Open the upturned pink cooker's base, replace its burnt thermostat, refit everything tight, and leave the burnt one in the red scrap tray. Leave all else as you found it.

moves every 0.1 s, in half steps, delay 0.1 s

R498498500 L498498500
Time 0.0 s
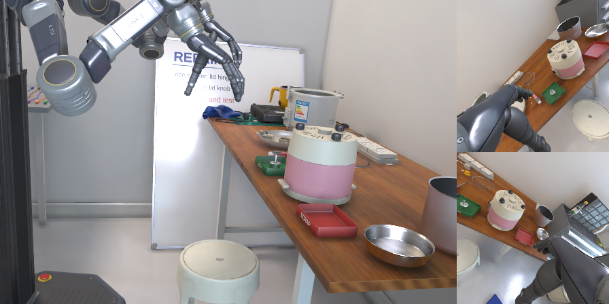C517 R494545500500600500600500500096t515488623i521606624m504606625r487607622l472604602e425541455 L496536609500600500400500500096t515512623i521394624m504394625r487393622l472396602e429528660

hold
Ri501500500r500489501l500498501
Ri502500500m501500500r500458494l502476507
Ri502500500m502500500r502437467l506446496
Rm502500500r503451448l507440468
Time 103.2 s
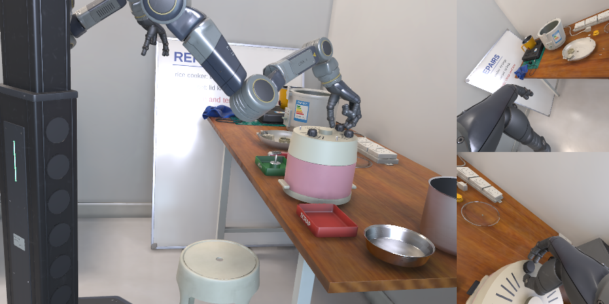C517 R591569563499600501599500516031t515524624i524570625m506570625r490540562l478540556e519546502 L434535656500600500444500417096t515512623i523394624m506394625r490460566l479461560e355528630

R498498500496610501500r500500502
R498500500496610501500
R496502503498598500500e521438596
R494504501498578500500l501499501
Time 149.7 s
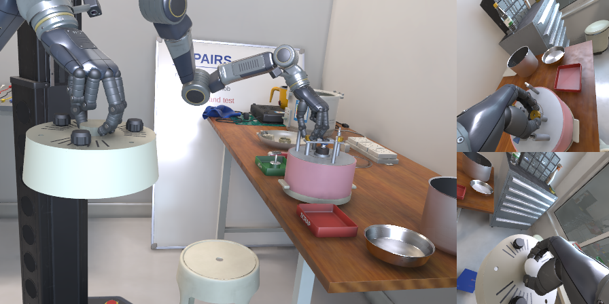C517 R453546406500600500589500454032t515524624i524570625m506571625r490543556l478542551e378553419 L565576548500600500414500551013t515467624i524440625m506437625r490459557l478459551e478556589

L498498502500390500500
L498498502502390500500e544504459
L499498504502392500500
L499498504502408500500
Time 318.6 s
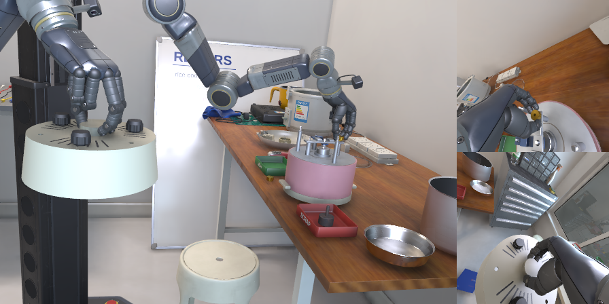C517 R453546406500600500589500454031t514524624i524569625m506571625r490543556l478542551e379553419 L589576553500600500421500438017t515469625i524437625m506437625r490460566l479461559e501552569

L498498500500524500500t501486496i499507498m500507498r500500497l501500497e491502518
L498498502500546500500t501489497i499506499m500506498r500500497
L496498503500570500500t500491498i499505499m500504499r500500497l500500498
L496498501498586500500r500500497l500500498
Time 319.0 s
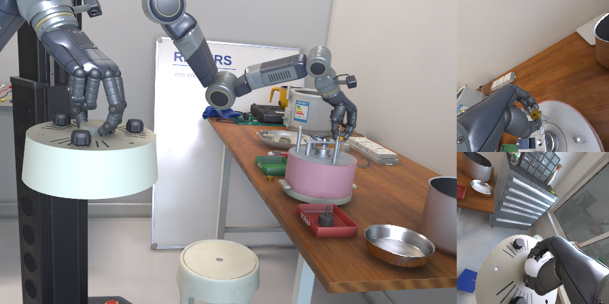C517 R453546406500600500589500455031t514524624i524569625m506571625r490543556l478542551e379553419 L589576553500600500412500453015t515468624i524438625m506438625r491460561l479461555e499553572

L496500503498594500500t500490497m500504498l500499498e478496542
L498500502498596500500t500488497i499506498m500505498r499499497l500499498
L498500502500596500500t500487496m500506498
L498500502500596498500t500486496i499507498l500499499
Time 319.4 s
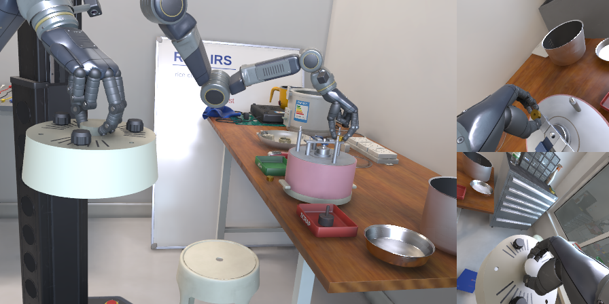C517 R453546406500600500589500455031t514524624i524569625m506571625r490543556l478542551e379553419 L589576553499600500402499519015t515468624i523438625m506438625r490460558l479460553e495552580

L498500502498596500500r500499499l500499499
L498500502498594500500
L498500500500596500500r500498499l500499499
L498500500500594500500
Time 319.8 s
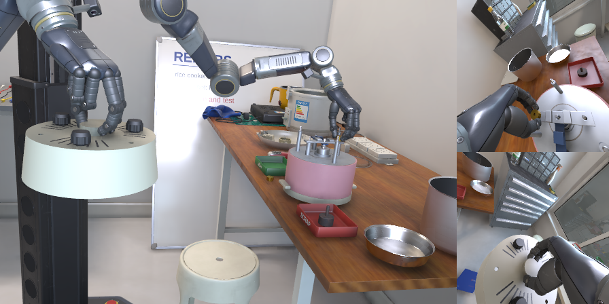C517 R453546406500600500589500454031t514524624i524569625m506571625r490543556l478542551e379553419 L589576554500600500438500579015t515468624i523438625m507438625r490459557l478459551e502544585

L500500500498578500500
L498498500500558500500
L498498500500532500500
hold
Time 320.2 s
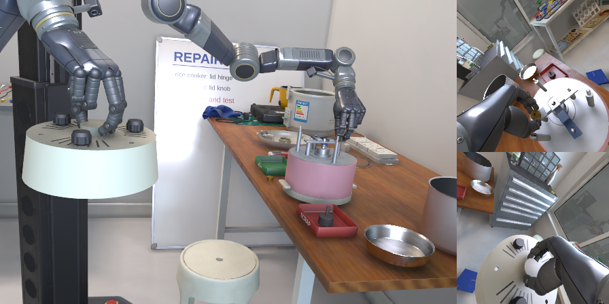C517 R453546406500600500589500454031t514524624i524569625m506571625r490543556l478542551e379553419 L589576554500600500487500599015t515468624i523438625m507438625r490457556l478458551e515530580

hold
hold
L498498498502496500500t500493498i500503499m500503499
L498498498502490500500t500501500i500501500m500501500
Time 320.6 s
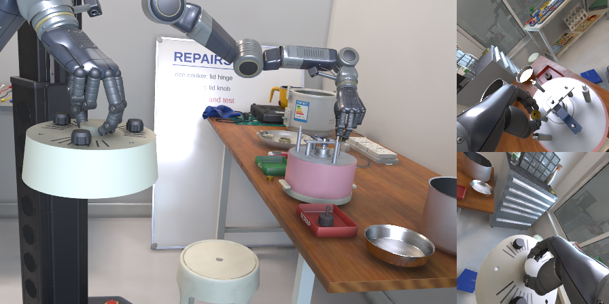C517 R453546406500600500589500454031t514524624i524569625m506571625r490543556l478542551e379553419 L589576554500600500496500600015t515468624i523438625m507438625r490457556l478458551e517528579

L498496498500476500500t500501500i500498500m500498500
L498494500500458500500t500502500i500497500m500497500e462536526
L496492501500434498500i500497500
L496488501500416498500
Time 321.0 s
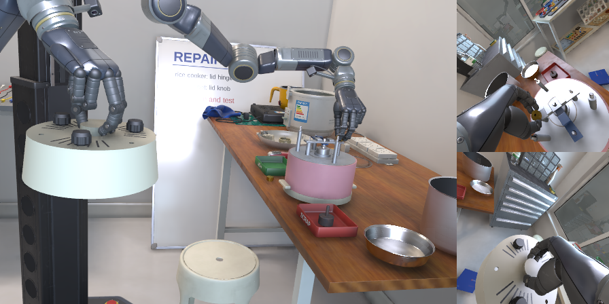C517 R453546406500600500589500454031t514524624i524569625m506571625r490543556l478542551e379553419 L589575553500600501478499597020t515471625i524436625m507436625r490457556l478458551e512533583

L496490499500406500500t500501500r500501502l500501502
L498494498500404500500r500501504l500501503
Rt504527492i497487496 L498498498500404500500r500503505l501502506
L498498498500406500500r500501506l500501504
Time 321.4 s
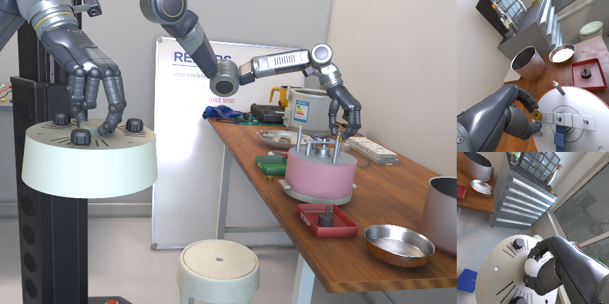C517 R453546406500600500589500454031t514524624i524569625m506571625r490543556l478542551e379553419 L589574554500600501422499562022t515472625i524435625m507435625r490458558l478459552e499546585

L498498498500406498500l500500503
L498498500500404500500r500499503l500500502e503514467
L498498500500404500500r500500502
L500500500500408500500r500500502
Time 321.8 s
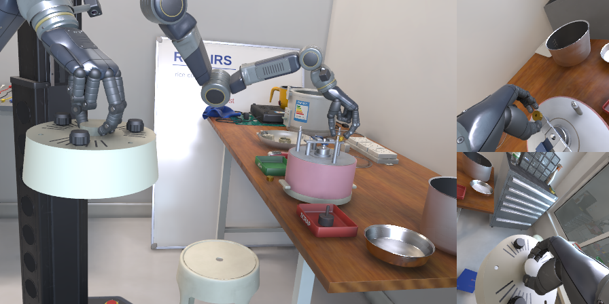C517 R453546406500600500589500454032t515524624i523569625m506571625r490543556l478542551e379553419 L589574553500600500400500496022t515472625i524435626m507435625r490459564l478460557e495553579

L498506500500422500500l501500501
L498510500502442500500r500500501
L498508500502468502500
L498502502500488502500l500501501
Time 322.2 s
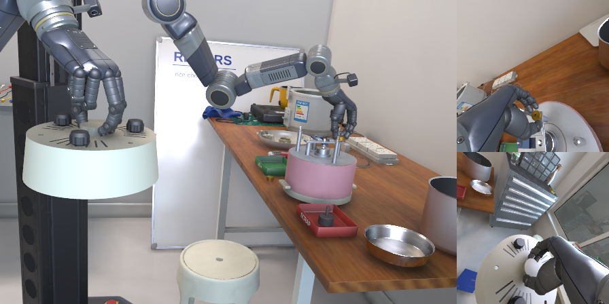C517 R453546406500600500589500454032t515524624i523569625m506571625r490543556l478542551e379553419 L589575553501600500418500442022t515472625i524435626m507435625r490460566l479460559e500552571

L498500502500498500500e505494505
hold
hold
hold
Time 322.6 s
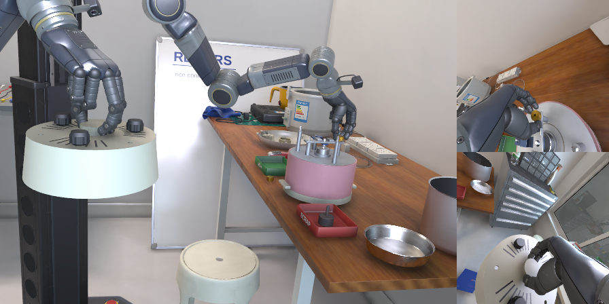C517 R453546406500600500589500454032t515524624i523569625m506571625r490543556l478542551e379553419 L589576553500600500422500438022t515472625i524435626m507435625r490460566l479461560e502551571

Rt502527491
hold
L496500501
hold
hold
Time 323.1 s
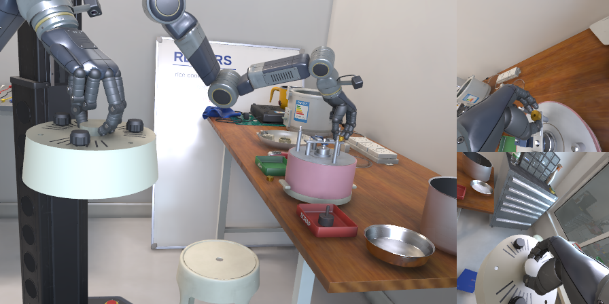C517 R453546406500600500589500454032t515524624i523569625m506571625r490543556l478542551e379553419 L589576553500600500421500438022t515472625i524435626m507435625r490460566l479461560e502551571

L498500500
hold
Lt500499500i500501500m500501500
Lt500494499i500503499m500503499r500500499l500500499
Lt501489497i499506498m499505498r500500497l501500497
Lt501486496i499507498m499506498
Lt501489497i499505499r500500497l501499497
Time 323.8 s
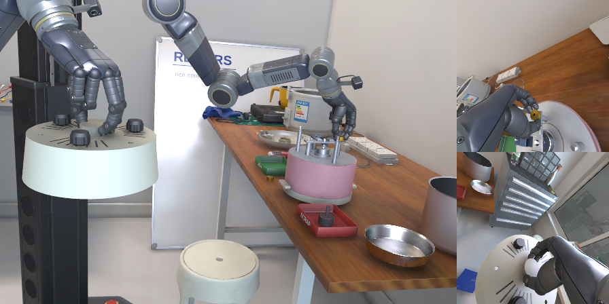C517 R453546406500600500589500454032t515524624i523569625m506571625r490543556l478542551e379553419 L589576553500600500421500438017t515469624i524437625m506437625r490460565l479461558e502551571

Lr500500497
L498498502500512500500r500500497l500500498
L498498502500534500500t501488496i499506498r500500497l500500498
L496498501500560500500m500505498r500500497l500500498
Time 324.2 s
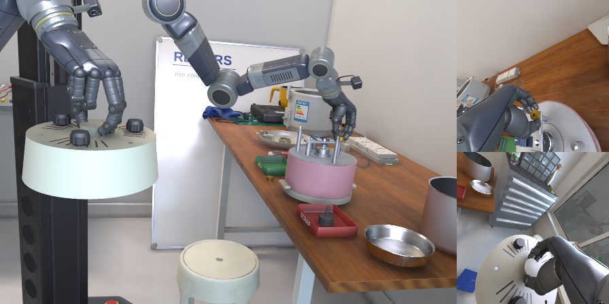C517 R453546406500600500589500454032t515524624i523569625m506571625r490543556l478542551e379553419 L589576553500600500419500441016t515468624i523437625m506438625r490460561l479460555e501552571

L496498501500580500500t500488496l500499498
L498498502498590500500t500488496i499507498r500499498l500499498e476500542
L498498502498594500500r500499498
L498498502500596500500
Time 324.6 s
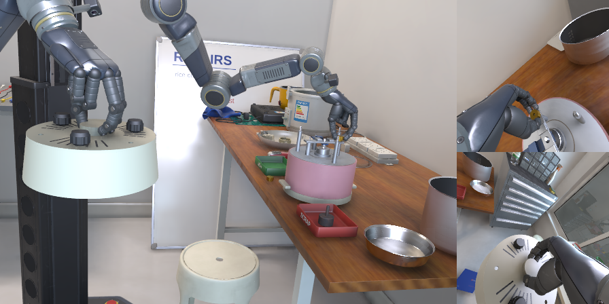C517 R453546406500600500589500455032t515524624i523569625m506571625r490543556l478542551e379553419 L589576553499600500400499492015t516467624i523437625m506438624r490460558l479460552e495553578

L498500502500596500500r499499499l500499499
L498498502500596500500
L498498502498596500500
Rt501526491m500486494 L498500502498596500500t499488496r500499499
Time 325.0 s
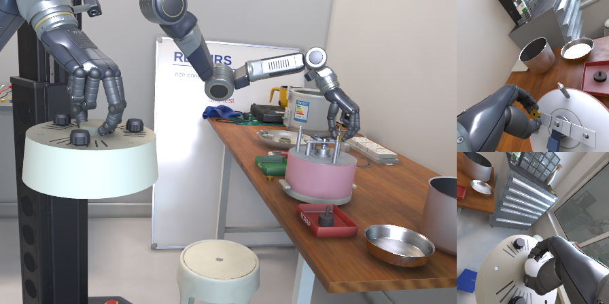C517 R453546406500600500589500454032t515524624i523569625m506571625r490543556l478542551e379553419 L589576553500600501420499560015t516467624i523437625m506438624r490458557l478458551e498547585

L498500500500596500500
L500498500500586500500
L500498500500568500500
L498498498500546500500t497488496r500499500
